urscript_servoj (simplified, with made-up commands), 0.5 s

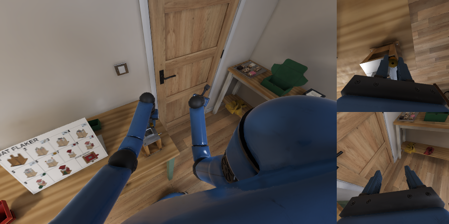R joints 26 9 110 -27 -70 -151, 528 -539 246, 44 -69 -57, -84 -54 0, 64. L joints -39 47 51 0 -98 -168, 555 -165 169, 0 0 -100, -45 -89 0, 26. Torso joints 803. Base. Camera 97 -37 864, 55 -30 -78, -48 -88 0
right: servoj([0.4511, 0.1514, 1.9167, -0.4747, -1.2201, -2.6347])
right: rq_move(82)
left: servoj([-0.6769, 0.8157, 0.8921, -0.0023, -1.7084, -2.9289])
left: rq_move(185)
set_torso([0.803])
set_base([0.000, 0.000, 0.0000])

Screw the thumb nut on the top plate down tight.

left: servoj([-0.6769, 0.8149, 0.8960, -0.0023, -1.7108, -2.7378])
left: rq_move(144)
set_base([0.000, 0.000, 0.0001])
